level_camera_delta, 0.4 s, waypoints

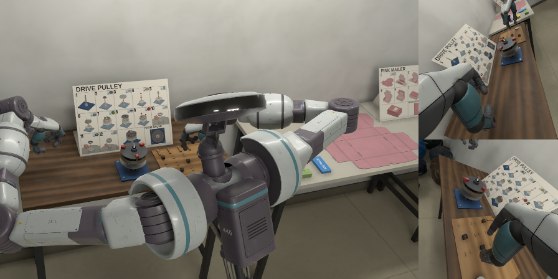R 94 1228 1602, -1 100 -1, -94 -1 33, 25, tips 21 27 153, 22 89 155, 9 54 93. L -460 1174 1435, 1 100 0, -62 0 -79, 17, tips 25 -32 134, 26 -84 135, 9 -55 93. Camera 1326, 8 59 81, 99 -13 0

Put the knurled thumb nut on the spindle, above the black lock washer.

R585538521502477499501t500499500i500500500m500500500 L500500500500500500501t500501500i500500500m500500500
